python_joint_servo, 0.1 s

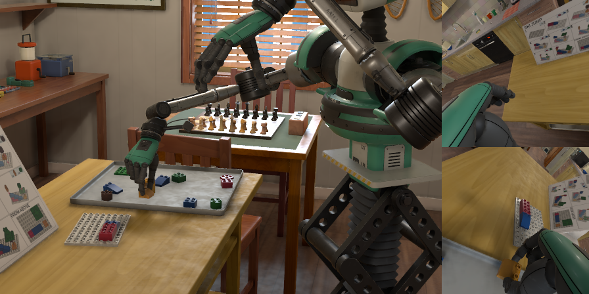R joints 50 59 -57 86 93 -52 -41, 523 -275 56, 1 -1 -100, 60 80 0, 14, tips 16 27 124, 16 68 125, 7 45 63, -10 42 56, -22 42 51. L joints 86 62 -40 109 75 -104 36, 460 291 440, 0 0 -100, -100 0 0, 96, tips 15 12 123, 21 -106 124, 4 -106 125, -13 -107 122, -28 -104 102. Torso joints 327. Base. Camera 806 1405 637, -27 -93 -26, -96 28 2
right.servo_j([0.866, 1.037, -1.003, 1.499, 1.616, -0.906, -0.714])
right.gripper.move(0.014)
right.move_thumb(0.016, 0.027, 0.124)
right.move_index(0.016, 0.068, 0.125)
right.move_middle(0.007, 0.045, 0.063)
right.move_ring(-0.010, 0.042, 0.056)
right.move_little(-0.022, 0.042, 0.051)
left.servo_j([1.493, 1.087, -0.704, 1.898, 1.301, -1.818, 0.630])
left.gripper.move(0.096)
left.move_thumb(0.015, 0.012, 0.123)
left.move_index(0.021, -0.106, 0.124)
left.move_middle(0.004, -0.106, 0.125)
left.move_ring(-0.013, -0.107, 0.122)
left.move_little(-0.028, -0.104, 0.102)
torso.move(0.327)
base.move(0.000, 0.000, 0.000)

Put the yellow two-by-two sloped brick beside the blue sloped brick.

right.servo_j([0.881, 1.023, -1.031, 1.538, 1.460, -0.841, -0.439])
right.gripper.move(0.000)
right.move_thumb(0.018, 0.048, 0.117)
right.move_index(0.018, 0.047, 0.118)
right.move_middle(0.007, 0.045, 0.062)
right.move_ring(-0.011, 0.043, 0.056)
right.move_little(-0.021, 0.041, 0.052)
